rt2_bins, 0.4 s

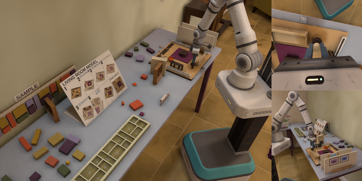R 204 -380 70, 0 0 -100, 48 88 0, 23. Base. Camera 887 983 1102, -13 -72 -68, -99 16 1

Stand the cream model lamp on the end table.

0 129 128 125 128 128 128 208 128 128 128
